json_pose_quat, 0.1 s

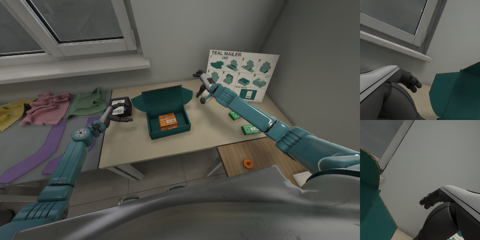R 622 -224 198, 58 26 -77, 80 -5 59, 96, tips 15 -12 123, 21 104 125, 4 106 126. L 563 168 136, 19 -90 -39, -98 -14 -16, 80, tips 15 1 125, 21 -94 126, 4 -94 125. Base. Head -13 56. Camera 115 -15 644, 55 -12 -83, -22 -98 0
{"right": {"position": [0.622, -0.224, 0.198], "rotation": [0.126, 0.653, 0.676, 0.317], "gripper": 0.096, "thumb": [0.015, -0.012, 0.123], "index": [0.021, 0.104, 0.125], "middle": [0.004, 0.106, 0.126]}, "left": {"position": [0.563, 0.168, 0.136], "rotation": [0.308, 0.603, -0.577, 0.457], "gripper": 0.080, "thumb": [0.015, 0.001, 0.125], "index": [0.021, -0.094, 0.126], "middle": [0.004, -0.094, 0.125]}, "base": [0.000, 0.000, 0.000], "head": [-0.220, 0.971]}

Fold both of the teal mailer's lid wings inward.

{"right": {"position": [0.624, -0.225, 0.186], "rotation": [0.046, 0.653, 0.673, 0.343], "thumb": [0.016, -0.012, 0.123], "index": [0.021, 0.105, 0.125]}, "left": {"position": [0.610, 0.158, 0.141], "rotation": [0.286, 0.624, -0.573, 0.448], "index": [0.021, -0.094, 0.125], "middle": [0.004, -0.095, 0.125]}}
